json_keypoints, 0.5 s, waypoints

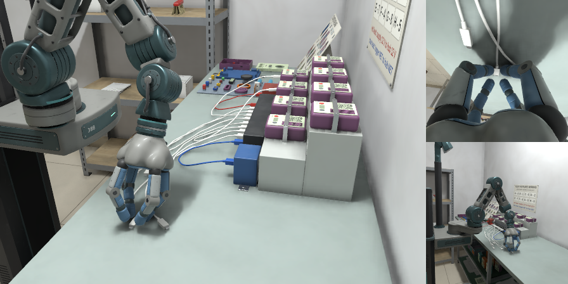R 421 -256 826, -8 -43 -90, 79 -58 20, 24, tips 0 -22 157, 22 0 157, 0 21 157, -21 0 158. Base. Camera 743 -795 1276, -26 86 -44, 96 28 -1
{"arm": {"points": [430.7, -205.0, 934.0, 403.4, -243.4, 821.5, 437.8, -269.0, 830.4], "thumb": [0.0, -21.5, 157.3], "index": [22.0, 0.0, 157.2], "middle": [0.0, 21.3, 157.4], "ring": [-21.1, 0.0, 157.6]}, "base": [0.0, 0.0, 0.000]}

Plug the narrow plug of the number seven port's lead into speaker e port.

{"arm": {"points": [430.7, -205.1, 934.2, 411.0, -249.1, 823.7, 430.4, -263.5, 828.7], "thumb": [0.0, -11.4, 157.4], "index": [14.2, 0.0, 157.2], "middle": [0.0, 11.4, 157.5], "ring": [-11.2, 0.0, 157.6]}}
